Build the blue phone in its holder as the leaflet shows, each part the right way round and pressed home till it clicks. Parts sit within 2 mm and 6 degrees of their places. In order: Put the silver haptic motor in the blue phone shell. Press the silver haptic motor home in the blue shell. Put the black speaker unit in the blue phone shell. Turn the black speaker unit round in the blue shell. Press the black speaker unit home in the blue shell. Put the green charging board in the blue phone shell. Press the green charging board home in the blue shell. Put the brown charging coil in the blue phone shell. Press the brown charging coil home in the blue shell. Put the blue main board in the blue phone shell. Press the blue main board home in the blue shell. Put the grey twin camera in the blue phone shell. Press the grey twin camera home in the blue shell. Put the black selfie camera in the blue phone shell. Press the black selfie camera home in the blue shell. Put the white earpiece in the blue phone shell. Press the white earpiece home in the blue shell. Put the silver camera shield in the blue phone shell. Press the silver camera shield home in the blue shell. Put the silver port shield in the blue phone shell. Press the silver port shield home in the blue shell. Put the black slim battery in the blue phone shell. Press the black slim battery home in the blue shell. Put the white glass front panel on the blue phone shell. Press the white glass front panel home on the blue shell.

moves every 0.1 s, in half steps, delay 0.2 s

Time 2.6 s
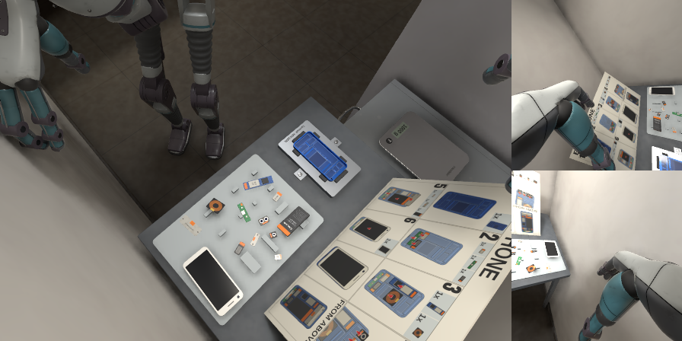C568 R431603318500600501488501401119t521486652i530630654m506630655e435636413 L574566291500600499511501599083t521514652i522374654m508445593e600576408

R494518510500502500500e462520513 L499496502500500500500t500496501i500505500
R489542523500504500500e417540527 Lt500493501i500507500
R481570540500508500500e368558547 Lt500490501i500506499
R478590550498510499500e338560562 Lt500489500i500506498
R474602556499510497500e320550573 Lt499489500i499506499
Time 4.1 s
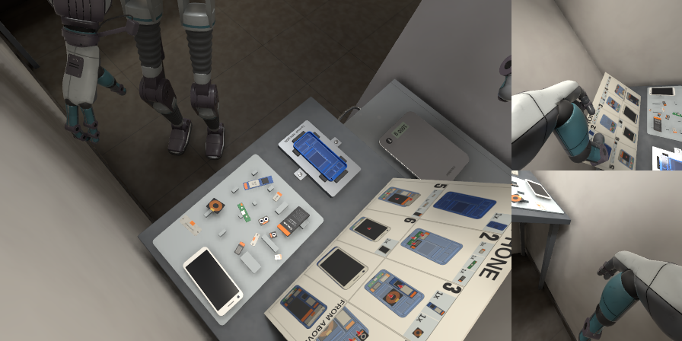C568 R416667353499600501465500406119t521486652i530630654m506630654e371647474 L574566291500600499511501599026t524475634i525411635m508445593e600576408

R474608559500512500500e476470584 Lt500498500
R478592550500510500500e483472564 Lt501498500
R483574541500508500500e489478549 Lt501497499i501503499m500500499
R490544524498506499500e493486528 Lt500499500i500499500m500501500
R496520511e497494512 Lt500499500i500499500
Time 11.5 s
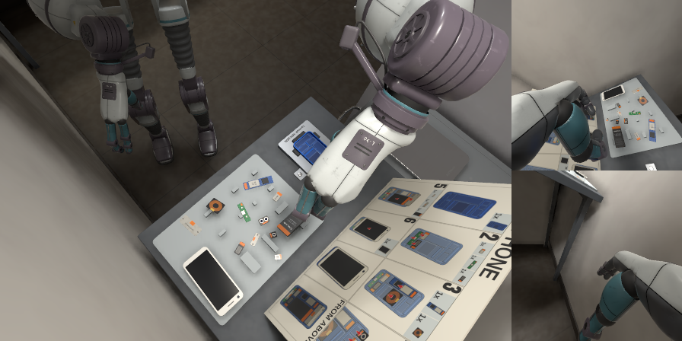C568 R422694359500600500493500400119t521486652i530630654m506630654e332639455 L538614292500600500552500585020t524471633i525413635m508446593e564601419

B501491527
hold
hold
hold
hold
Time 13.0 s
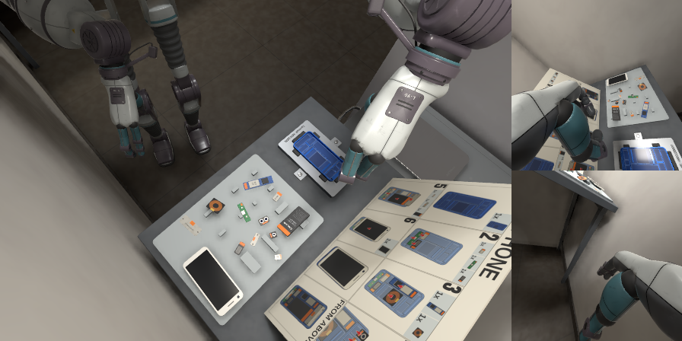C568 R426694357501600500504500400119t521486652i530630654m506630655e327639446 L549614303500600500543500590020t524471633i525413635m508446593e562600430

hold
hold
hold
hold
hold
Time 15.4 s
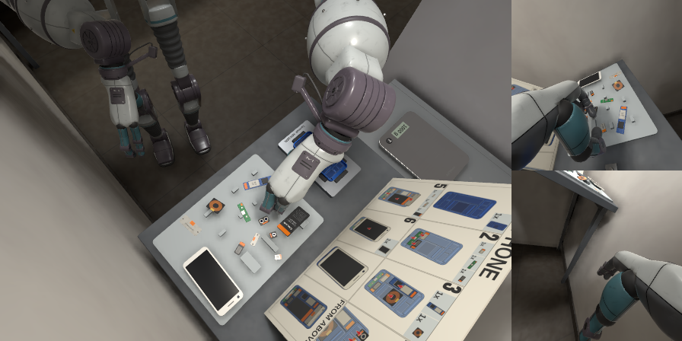C568 R426694357501600500504500400119t521486652i530630654m506630654e327639446 L523650298497600502557500582012t524465633i526419635m508446593e548615427

L495538501505502508500
L496534500
L497526501502500504500
L499520502
L500514500500500500500
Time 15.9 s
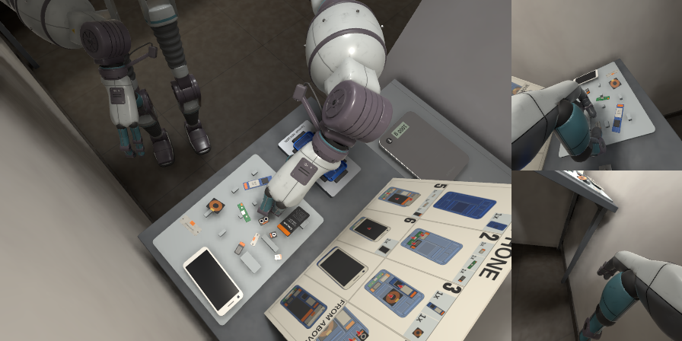C568 R427694357500600500504500400119t521486652i530630654m506630654e327639446 L522657298493600504558501581012t524465633i526419635m508446593e545617426

L500514500
hold
hold
L500502500
hold
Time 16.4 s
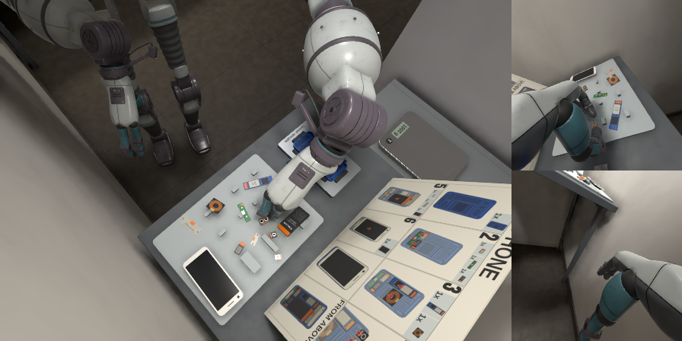C568 R427694357501600500504500400119t521486652i530630654m506630654e327639446 L522660298493600505558501581012t524465633i526419635m508446593e545618426

hold
Lt500497500i501503500
Lt500496500i501505500
hold
Lt500497500i500505500
Li500504500
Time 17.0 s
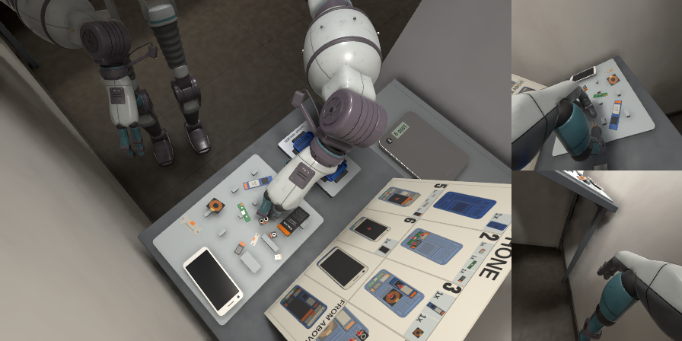C568 R426694357501600500504500400119t521486652i530630654m506630655e327639446 L522660298493600505558501581008t524462633i527423635m508446593e545618426

Lt500503500i499500500
Lt500501499i500501499m500500499
Lt500498498i500503498m500500496
Lt500495498i501506498
Lm500500496
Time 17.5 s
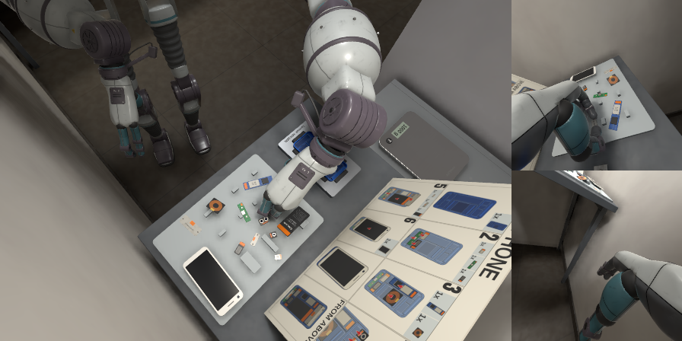C568 R426694357501600500504500400119t521486652i530630654m506630654e327639446 L522660298493600505558501581006t524462632i527425635m508445591e545618426

Lm500500496
Lm500500496
Lm500500496
Lm500500496
hold
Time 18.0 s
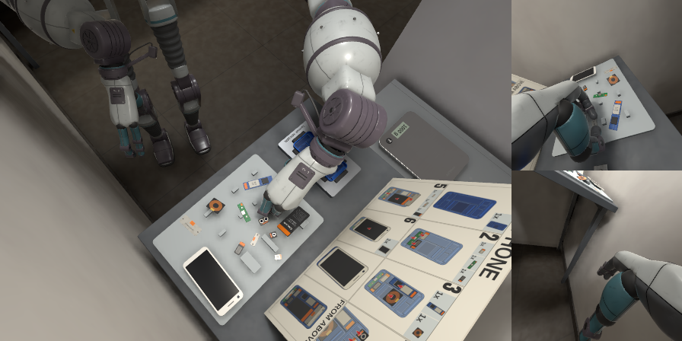C568 R426694357501600500504500400119t521486652i530630654m506630654e327639446 L522660298493600505558501581006t524462633i527425635m508445585e545618426

L502500501m500500496
L502496501
L500490500
L502476501m500499499
L507466509
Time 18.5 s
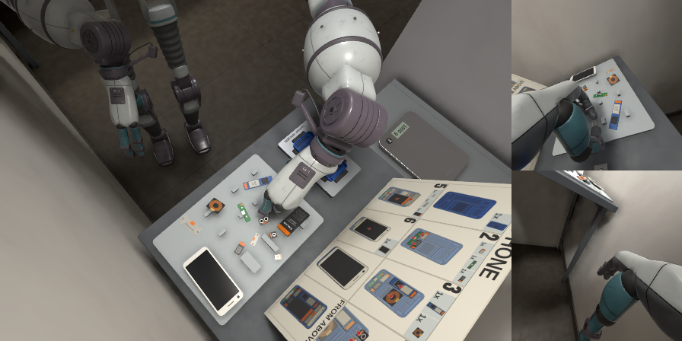C568 R427694357501600500504500400119t521486652i530630654m506630654e327639446 L522659298493600505558501581006t524462633i527425635m508445580e545618426

L524464538500504500500
L541472571500508500500
L560486599502510501500
L565496609501512503500
L565502606501512503500
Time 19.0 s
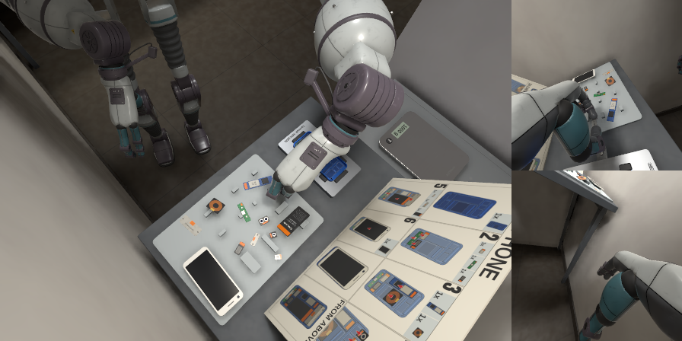C568 R426694357501600500504500400119t521486652i530630654m506630654e327639446 L529652310494600505562500579007t524462633i527425635m508444579e552614437

L557502595502510501500
L546502572502506501500
L530502551502506501500
L517504526
hold
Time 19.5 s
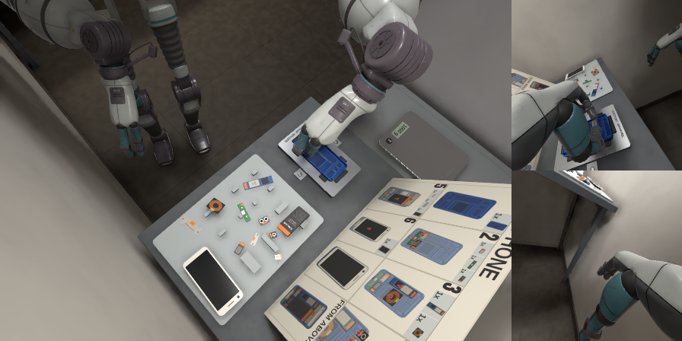C568 R426694357501600500504500400119t521486652i530630654m506630654e327639446 L542652331493600505567501574007t524462633i527425635m508444579e559608456

hold
hold
hold
L499500502
hold
hold
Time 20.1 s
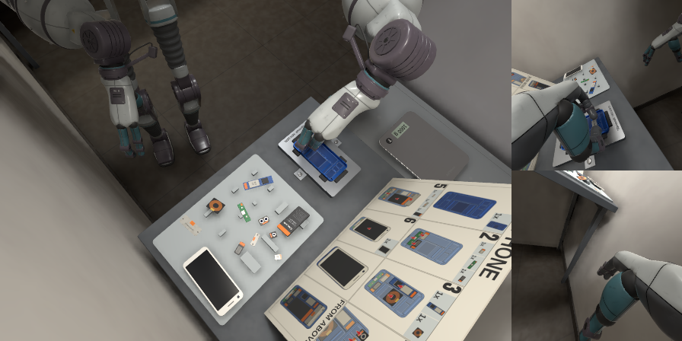C568 R426694357501600500504500400119t521486652i530630654m506630655e327639446 L543652332493600506568501573007t524462633i527425635m508444579e560607457

hold
L500506500
L499512502
L499516502
L499514502
L500510500
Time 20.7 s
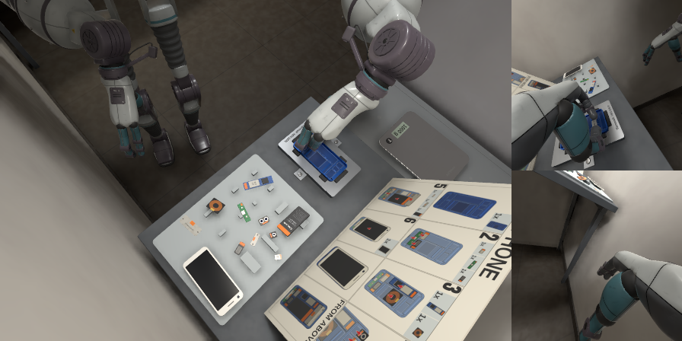C568 R427694357501600500504500400119t521486652i530630654m506630654e327639446 L542654333493600506568501573007t524462633i527425635m508444579e559608457

L500508500
hold
hold
hold
L500498500t501496499i501504498
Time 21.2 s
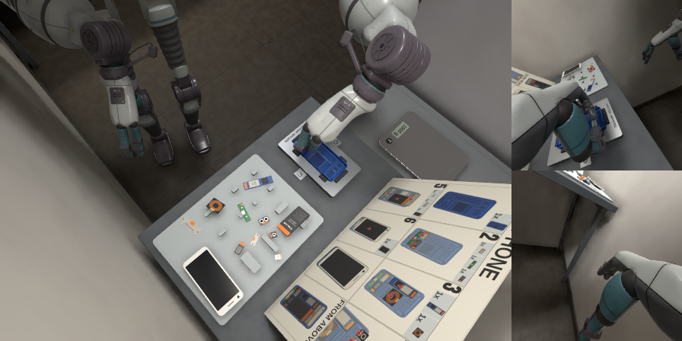C568 R427694357501600500504500400119t521486652i530630654m506630654e327639446 L542656333493600506568501573007t524462633i527425635m508444579e559608457

L500496500t500499500i500501500
L500492500t500501500i500499500
L500486500
L500478500t500502500i500498500
L502472501t500504500i499495500m500501505
L508470507500500496500t500507501i499492500m500502509
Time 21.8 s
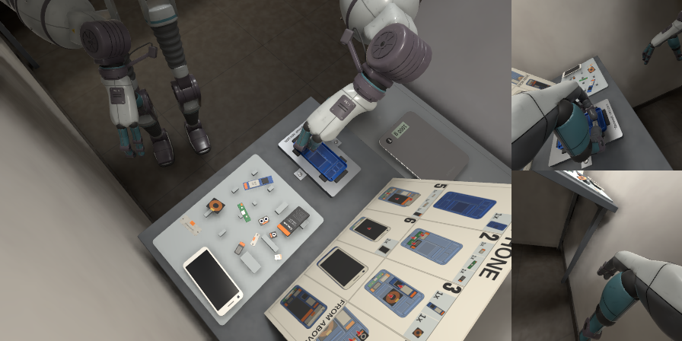C568 R427694357501600500504500400119t521486652i530630654m506630654e327639446 L542654333493600506568501573008t524463633i527425635m508444579e559608457

L515470514503500490500t500509502i498490500m500502509
L523476523504500486500t500510502i499489500m500500507
L527486528505500484500t498510506i498489503m500499505
L527494528504502486500t497510511i498490508
L527496525503502488500t497510514i497492512
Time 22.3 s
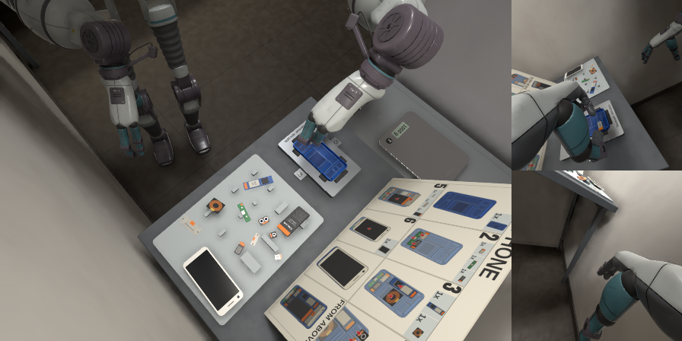C568 R426694357501600500504500400119t521486652i530630654m506630654e327639446 L546647336500600507568494573025t524475635i525411635m508446590e563602460

L522496522502500492500t499508512i498491515m500500501
L518498517t502510508i499494510
L511500509501500498500i500493505
Lt502503501
Lt499500500
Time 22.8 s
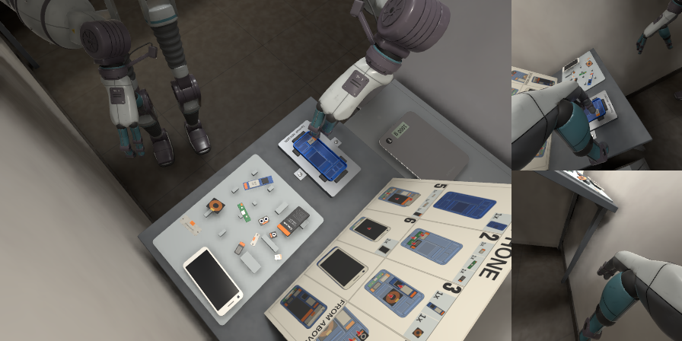C568 R426694357501600500504500400119t521486652i530630654m506630654e327639446 L552646342508599509567488573050t522491653i521396654m508446593e566598464

Lt499500500
Lt499500500
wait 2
L500508500
L500516500
L500520500
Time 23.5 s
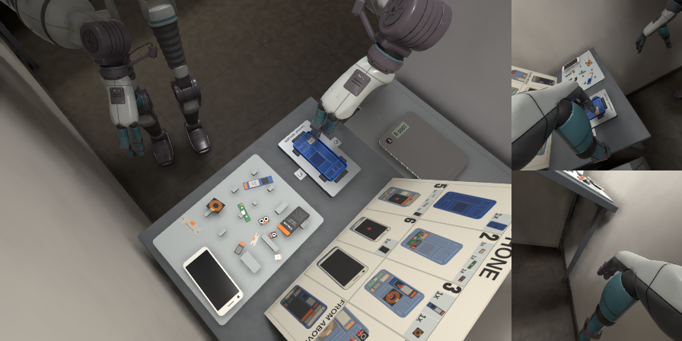C568 R427694357501600500504500400119t521486652i530630654m506630655e327639446 L552646342508599509567488573053t522492654i521392655m508446593e566599464

L502514501
L502512501
L501512503
L499514502
L501520503
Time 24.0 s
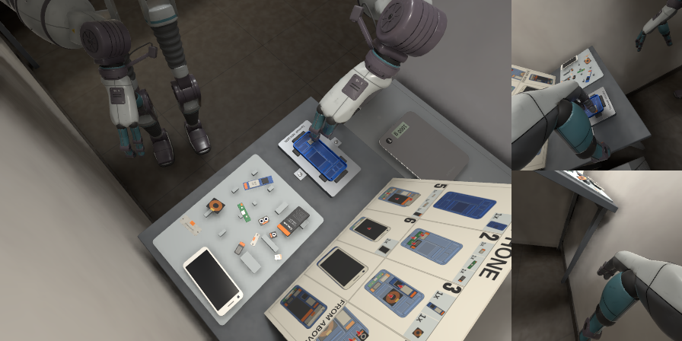C568 R427694357501600500504500400119t521486652i530630654m506630655e327639446 L553650342508599509567488573052t522492654i522392655m508446593e565600465

L502524501
L503526502e491512499
Li500498500
hold
hold
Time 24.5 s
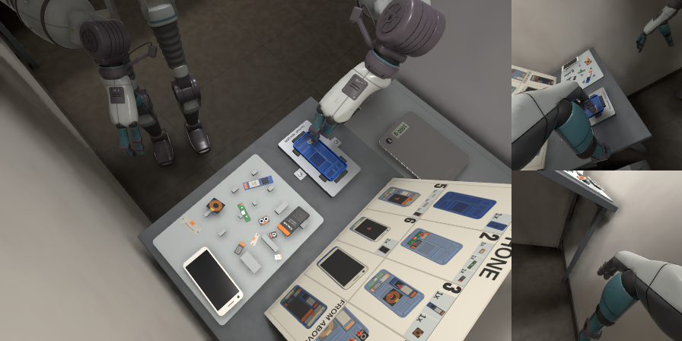C568 R426694358501600500504500400119t521486652i530630654m506630654e327639446 L552651342506600506568491573052t522492654i521393654m508446593e564601466

Li500497501
hold
L502512501t500498500i500506495
L500494500t500496499i501510488
L491478483505498496500t500493493i503513484
L474460454501494498500t501490485i503510486
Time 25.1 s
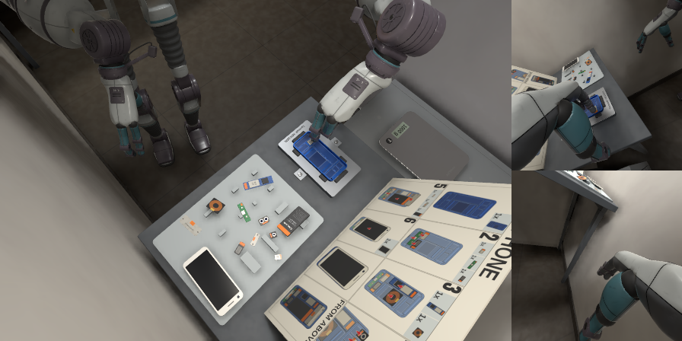C568 R426694358500600500504500400119t521486652i530630654m506630654e327639446 L552651342506600507568491573050t522491654i521395652m508446593e564601465

L451472426500492500500t502490483i502509492
L435492405499490502500t502494487i502509497
L431506393498488503500t501494494i501505500
L430510391498488503500t500492497i500504500
L429510392495488504500t500492500i499500500
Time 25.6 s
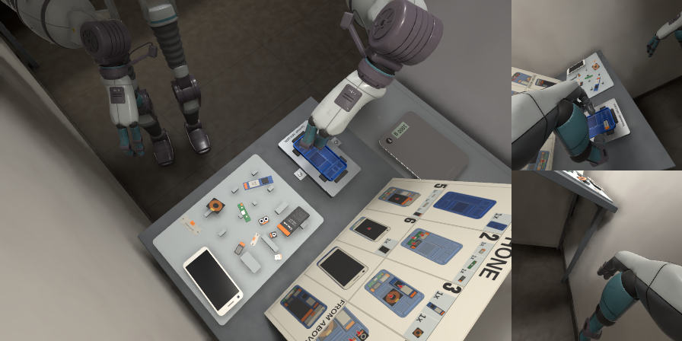C568 R426694357500600500504500400119t521486652i530630654m506630654e327639446 L542646327505600508563491577026t524477635i525414635m508446593e560607448

L430510395495488504500t500501501i500502499m500500499
L428510394495488504500t500501500i500501500m500500501
L429508392493488503500t500498499
L429510392493488503500t500495499m500500501
L430512395493488503500t500499499i500501500
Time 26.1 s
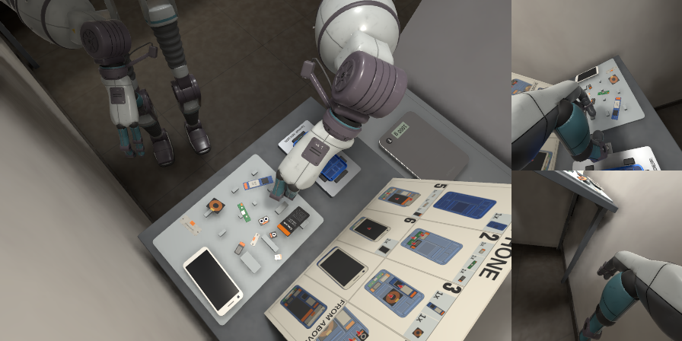C568 R427694357500600500504500400119t521486652i530630654m506630655e327639446 L525648300500600506555494583020t524472634i526417635m508446593e547614423

L433510402493488503500t500498499i500503499m500500497
L439510410495490501500t500498500i500500501m500500499
L451508426495492501500t500499500i500501500
L464506443495494501500t500499500i500499500m500500501
L478506466m500500501
